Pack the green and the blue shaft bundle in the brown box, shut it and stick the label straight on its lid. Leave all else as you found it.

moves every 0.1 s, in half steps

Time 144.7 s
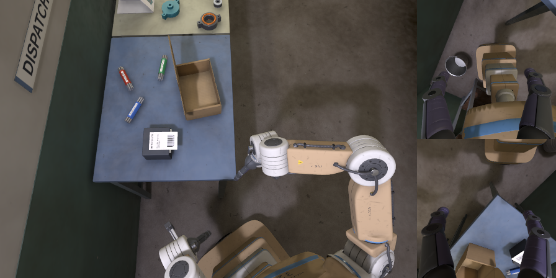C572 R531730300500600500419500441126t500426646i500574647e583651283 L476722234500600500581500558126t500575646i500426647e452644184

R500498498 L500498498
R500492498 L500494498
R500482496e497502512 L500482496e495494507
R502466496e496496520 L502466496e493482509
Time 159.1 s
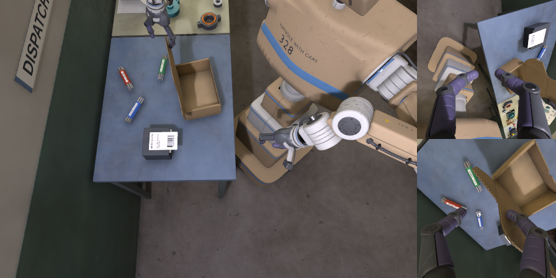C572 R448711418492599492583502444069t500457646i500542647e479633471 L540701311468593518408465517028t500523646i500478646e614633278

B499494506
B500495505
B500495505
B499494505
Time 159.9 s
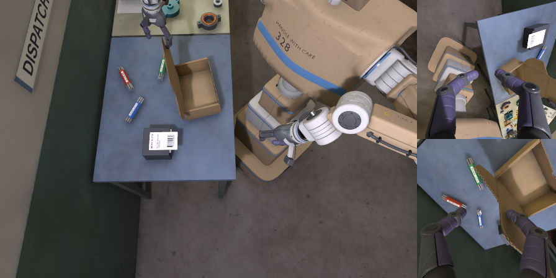C572 R445711418493599492585502447069t500457646i500542647e474633471 L540701314467593517408465514028t500523646i500478646e615633283

B500495505
B500495505
B499495504
B499496504
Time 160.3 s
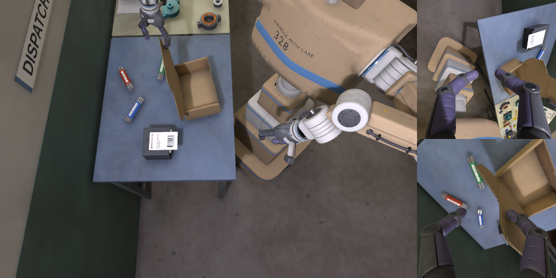C572 R443711417493599492585502448069t500457646i500542647e472633471 L540701314467593517407465513028t500523646i500478646e616633285

B500496504
B500496504
B500497503
B500497503
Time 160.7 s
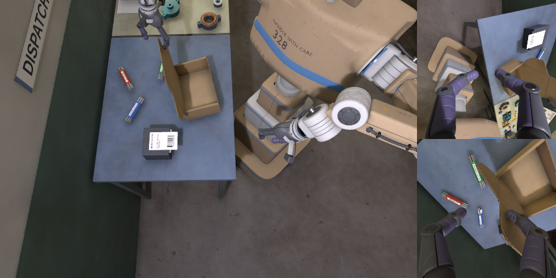C572 R442711417493599492586502449069t500457646i500542647e470633471 L540701315467593517407465512028t500523646i500478646e616633286

hold
B500498502
B500498502
B500498502
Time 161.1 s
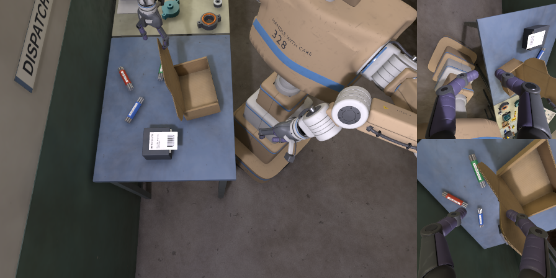C572 R441711417493599492586502449069t500457646i500542647e469633471 L540701316467593516407465511028t500523646i500478646e616633287

B500499501
B500499501
hold
hold
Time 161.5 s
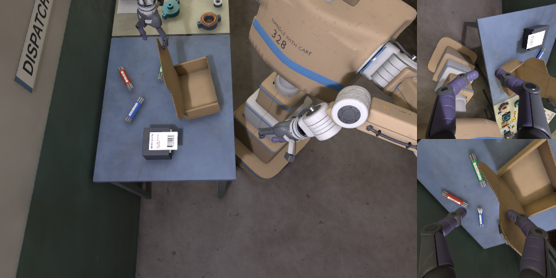C572 R441711417493599492586502449069t500457646i500542647e469633471 L540701316467593516407465511028t500523646i500478646e616633288

B499498501
B499496503
B500495505
B500494507
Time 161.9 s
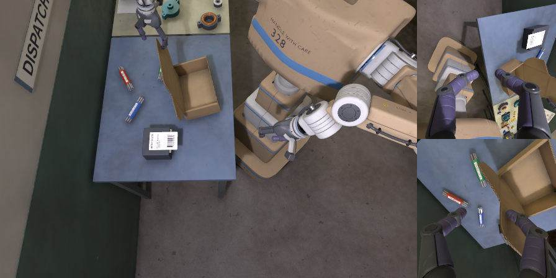C572 R440711417493599492587502450069t500457646i500542647e468633471 L540701317466593516407465510028t500523646i500478646e616633289

B499492508
B499490509
B500490510
B500490510
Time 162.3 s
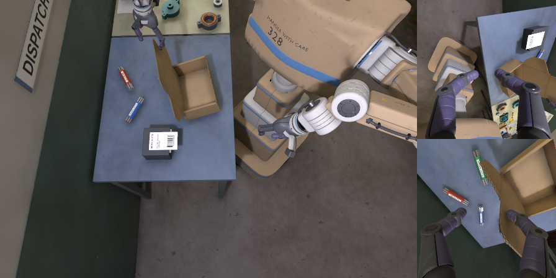C572 R437711416493599492588502453069t500457646i500542647e464633471 L540701319466593515407465508028t500523646i500478646e617633293

B499490510
B499490509
B499491508
B500492508
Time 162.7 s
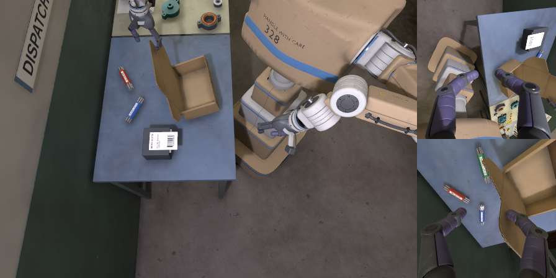C572 R435711415493599491589502455069t500457646i500542647e459633471 L539701320466593514407465505028t500523646i500478646e617633297

B500493507
B500495505
B500497503
hold
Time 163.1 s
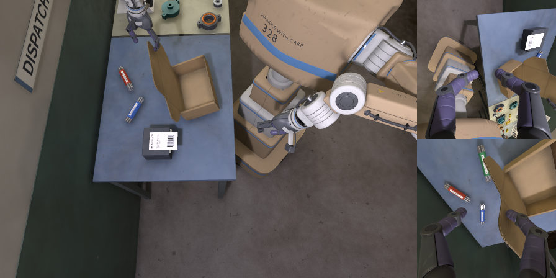C572 R433711415494599491590502456069t500457646i500542647e457633471 L539701321465593514407465504028t500523646i500478646e617633299

hold
R504500500
R503524506506496499500 L502502496504494502500
R503550512514490498500 L503504492507486505500
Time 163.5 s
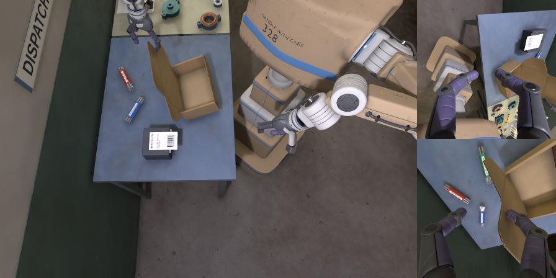C572 R433714415494600494591503458069t500457646i500542647e456634470 L539702321464592514407464500028t500523646i500478646e618634299

R502576518521484494500 L504508486513480508500
R503592529525482493500 L502512482517476510500
R501600538527480491500e474548448 L502514480519474512500
R503600545529478491500 L502512482519474512500
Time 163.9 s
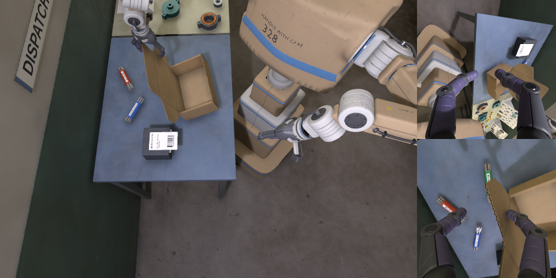C572 R433734422500599512596504471069t500457646i500542647e452640460 L539704317455587518411458480028t500523646i500478646e624640296

R507596543527480491500e479560445 L504512484519474510500
R513596540528480489500e483560440 L504514482521474511500
R521578527523484491500e492550437 L502512482521476511500
R523558513519488494500e497540441 L502510482519478510500
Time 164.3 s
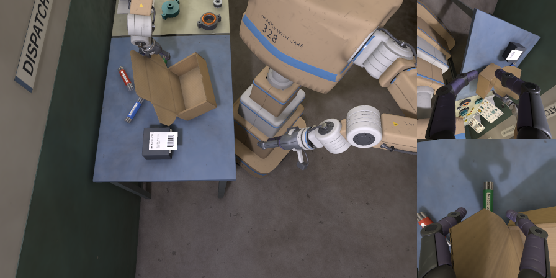C572 R436752429505595531599500484069t500457646i500542647e448652449 L539707313445581521420457458028t500523646i500478646e632648293

R518532504510494497500 L504508486517482508500
L503506492513486506500
R502498502 L502504496508492503500
hold
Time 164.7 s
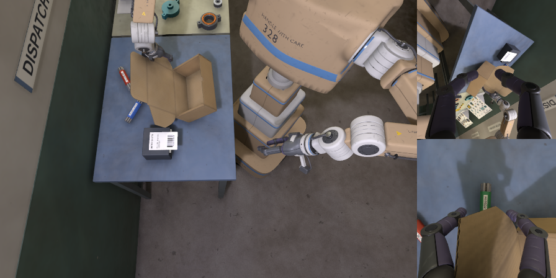C572 R437755429505594534599500486069t500457646i500542647e448655445 L539709311441577523425458448028t500523646i500478646e636652293

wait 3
L502496502
R502498502 L500496504
hold
hold
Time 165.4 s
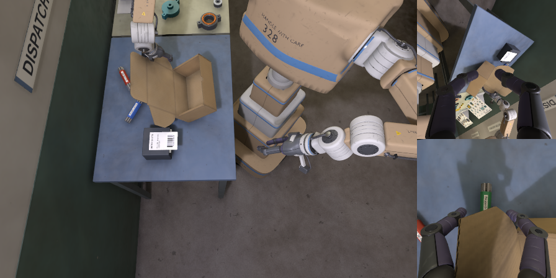C572 R437755429505594534599500486069t500457646i500542647e448655445 L538709311441577523425458448028t500523646i500478646e636652293

hold
R506492503500500504500
R512486503499500510500
R518480504496500514500
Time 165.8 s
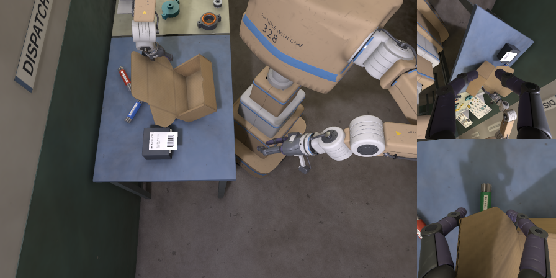C572 R438754430502594533599503486069t500457646i500542647e448654446 L538709311441577523425458448028t500523646i500478646e636652293

R524476505494500517500
R530474504492498517500
R534474504490498515500
R534474502489498511500
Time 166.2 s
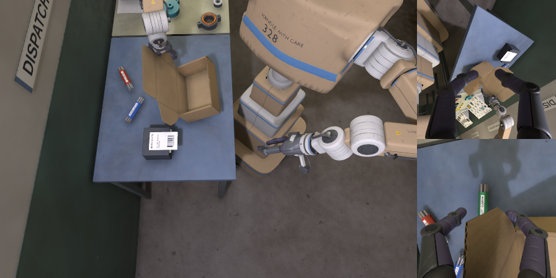C572 R443750430490596528598514487069t500457646i500542647e448650453 L538709312441577523425458448028t500523646i500478646e636652293

R534472502489500507500
R534472504488498501500
R532472506486498496500
R527470507487498492500
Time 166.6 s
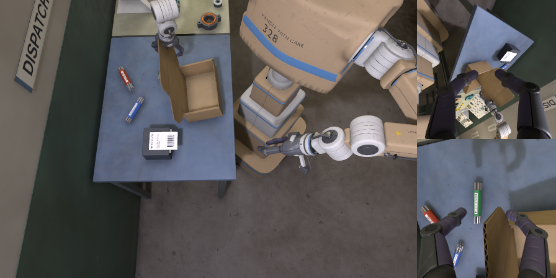C572 R449744430488597519598515486069t500457646i500542647e449647461 L538709311441577523425458448028t500523646i500478646e636652293

R523470507489498489500
R519470506493498489500
R517468508495500489500
R517470508499500490500
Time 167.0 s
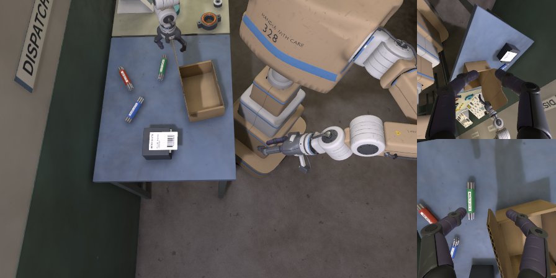C572 R453738431495599513599507487069t500457646i500542647e451646470 L538709312441577523425458448028t500523646i500478646e636652293

R517474508501500490500
R511484505501500494500
hold
hold
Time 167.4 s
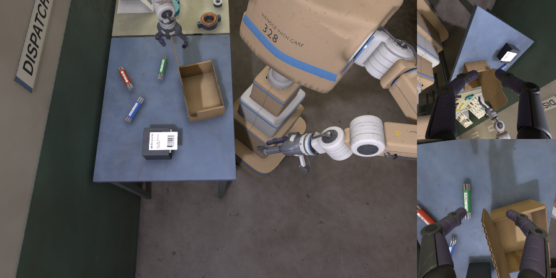C572 R456735432499599513599502487069t500457646i500542647e451646472 L538709312441577523425458448028t500523646i500478646e636652293

hold
R497512522 L502502496506494503500
R491526543 L503506490513488506500
R475540557496498498500 L504510486519482506500
